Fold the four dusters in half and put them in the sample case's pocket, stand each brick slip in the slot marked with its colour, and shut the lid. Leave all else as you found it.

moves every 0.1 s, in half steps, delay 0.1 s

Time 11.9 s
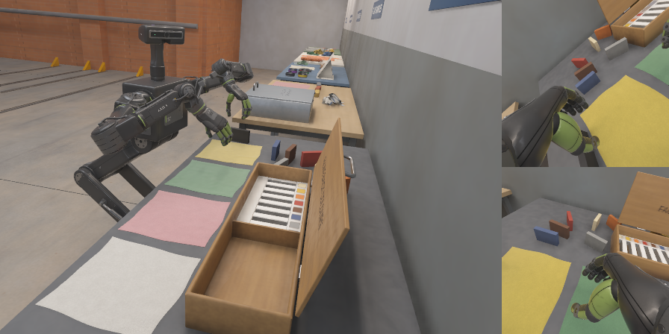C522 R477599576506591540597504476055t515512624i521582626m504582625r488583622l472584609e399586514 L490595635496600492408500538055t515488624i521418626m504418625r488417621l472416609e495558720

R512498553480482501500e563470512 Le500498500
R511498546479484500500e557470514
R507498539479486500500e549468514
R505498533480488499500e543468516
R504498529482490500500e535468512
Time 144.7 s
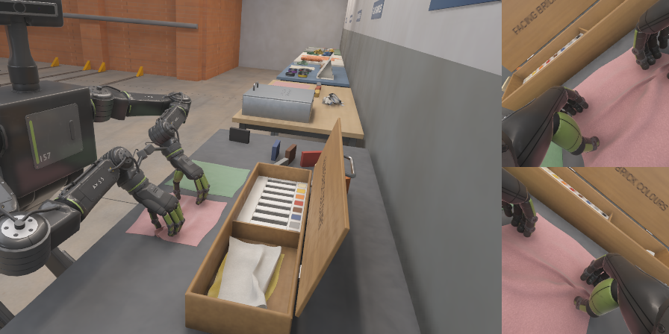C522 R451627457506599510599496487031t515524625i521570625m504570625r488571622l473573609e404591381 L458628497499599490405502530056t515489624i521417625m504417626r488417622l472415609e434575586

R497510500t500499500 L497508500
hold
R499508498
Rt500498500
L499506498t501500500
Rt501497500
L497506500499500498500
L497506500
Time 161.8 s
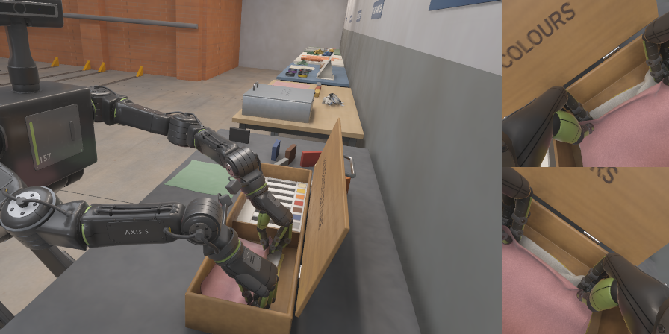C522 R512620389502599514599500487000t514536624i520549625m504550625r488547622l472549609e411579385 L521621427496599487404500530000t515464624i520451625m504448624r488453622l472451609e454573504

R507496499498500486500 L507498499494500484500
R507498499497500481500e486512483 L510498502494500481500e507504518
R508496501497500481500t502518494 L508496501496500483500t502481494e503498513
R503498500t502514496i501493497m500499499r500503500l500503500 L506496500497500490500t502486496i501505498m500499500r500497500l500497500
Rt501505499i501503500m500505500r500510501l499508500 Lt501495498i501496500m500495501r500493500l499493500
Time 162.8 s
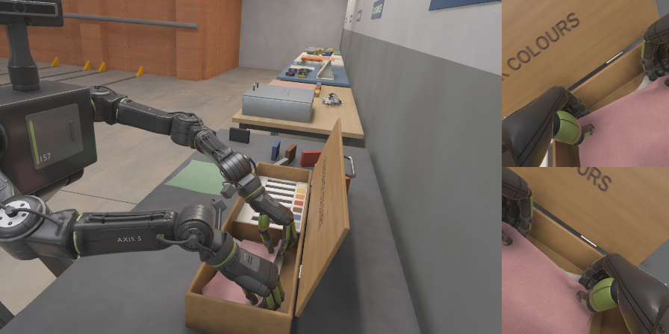C522 R515620389515598512598487487011t515534624i521561626m504560625r488560621l472561609e407582381 L523621427509598482405514529010t515466624i521441626m504441625r488441622l472439609e455574509

Rt500497500i500502500m500503500r500503500l500504500 Lt500503500i500498499m500497500r500496500l500496500
hold
hold
Lr500499500
Rt500498500i500502500m500502500r500503500l501502500 L498496501t500502500i500498500m500497500r500498500l500498500
R498494501 L498494501t500502500
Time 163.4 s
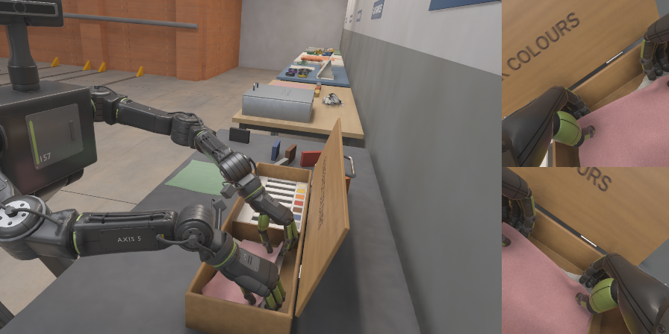C522 R515620389515598512598487487017t515531625i521563626m504563625r488563621l472565609e407582381 L523621427509598482405514529016t515469624i521437625m504438625r488437622l472435609e455574509

R498490501r500502500l500502500 L498490501m500498500
R497484503 L497484503
R497478503 L497478503
R501472502 L500474503
R504470502 L503470500
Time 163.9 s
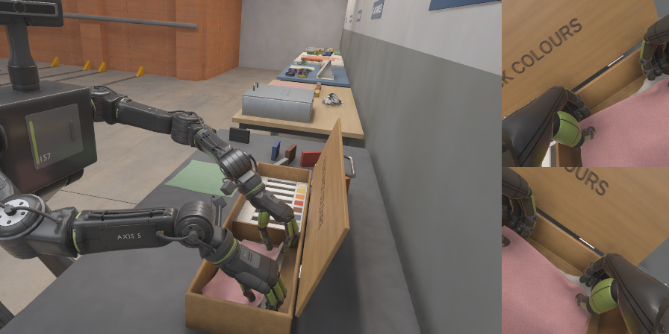C522 R515617389515598512598487487020t515529625i521564626m504565625r488565621l472567609e407581381 L523618427509598482405514529020t515471624i521435625m504435625r488435622l472433609e456573509

R504468502 L506466500
R503466500t500498500i500501500m500501500r500501500l500501500 L504466499t500502500i500499500m500499500r500499500l500499500
R501462502 L498464501
R497464503 L495464504t500501500
R495474504 L495474504
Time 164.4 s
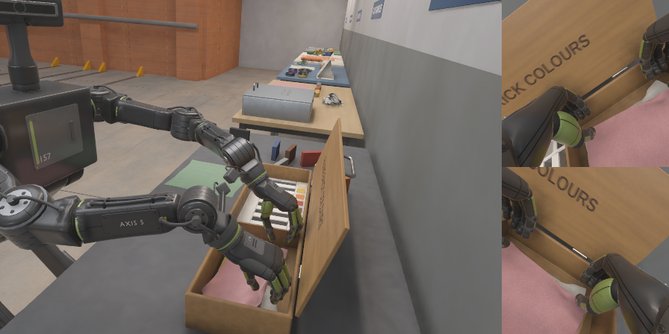C522 R516609388515598512598487487022t514528625i521565626m504565625r487566621l472568609e409577382 L525610426509598482405514529022t515472624i521435625m504435625r488434622l472432609e456569507

L497490503
hold
hold
R489484502t501498500i500502500m500502500r500502500l500502500 L488486505501500502500t500502500i500498500m500498500r500498500l500498500
R480470501500500503500t501495500i500505500m500505500r500505500l500505500 L480472507502500506500t500506500i500494500m500494500r500494500l500494500
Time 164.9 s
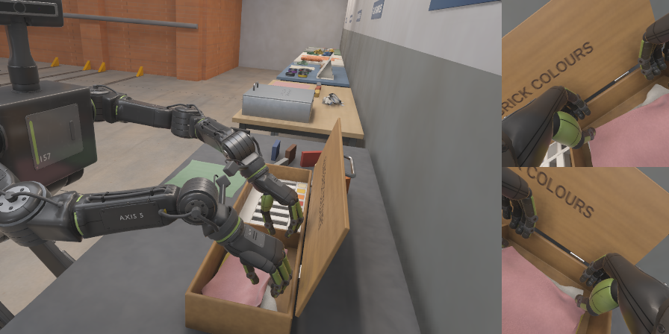C522 R516606389515598512598487487023t514528625i521565626m504565625r487566621l472568609e409576382 L525607426509598482405514529023t515472624i521435625m504434625r488434622l472432609e456568508

R467458502500500506500i500506500m500506500r500505500l500505500 L469458510504500507500
R458454507499500508500t500496500r500504500l500504500 L459454514505502509500t500505500i500495500m500495500r500495500l501495500
R454460514499500508500t500495500i500505500m500505500r500505500l500505500 L453460519505502509500t500505500i500495500m500495500r500495500l501495500
R450470522499500508500i500504500m500504500e479488473 L447470524504500507500t500505500i500495500m500495500r500495500l500495500e507480536
R445478531499500508500t500494500i500506500m500506500r500506500l500506500 L444480533502500506500t500506500i500495500m500495500r500495500l500495500
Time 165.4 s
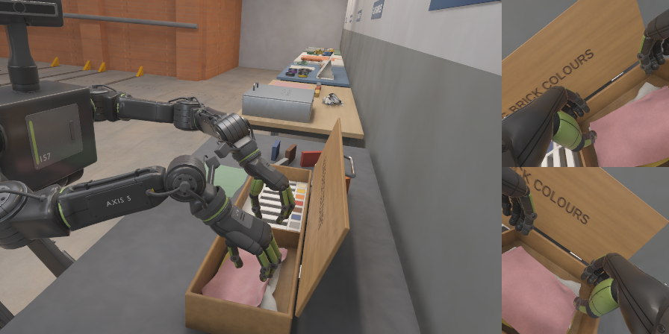C522 R507597390510599511599492487035t515522625i521572626m504572625r487572621l472574609e405573376 L516598429503599486405507530036t515479624i521427625m504427625r488427622l473425609e457563512

R442480540498500507500 L442482540502500506500t500505500i500496500m500496500r500496500l500495500
R443484547500500506500t500494500i500505500m500505500r500505500l501505500 L443484547504500507500t501505500i500496500m500496500r500496500l500496500
R444486551500500506500i500504500m500504500r500504500l501504500 L441486551t501505500i500495500m500495500r500495500l500495500
R442488555500500506500t500495500i500504500m500504500r500504500l500504500 L441490554504500505500
R441490554501500504500t500496500i500504500m500504500r500504500l500504500 L441494554t500503500i500496500m500496500r500496500l500497500e499494557
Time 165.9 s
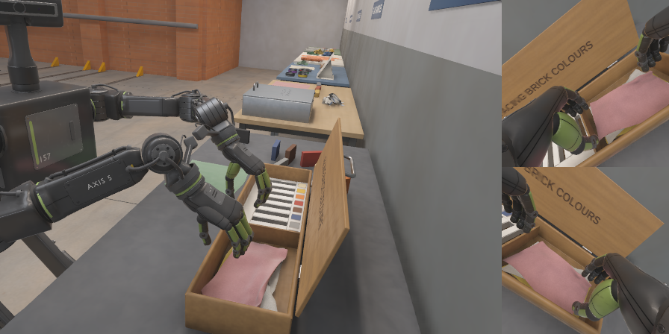C522 R490593401504599510599497487051t515514625i521580626m504580625r487581621l473583609e398573368 L499594442499599489405502530053t515487624i521419625m504419625r488419622l472416609e459561530

R439494552 L441496551t500502500m500498500
R441496548t500497500i500503500m500503500r500503500l500502500e488500489 L441498548t500502500i500498500m500498500r500498500l500498500
R443496547e489498491 L441498545t500502500
R441496545t500498500r500502500l500501500e491500492 L443500544500502503500t500502500i500498500m500498500r500498500l500498500
R440500547l500501500e493504495 L443500544
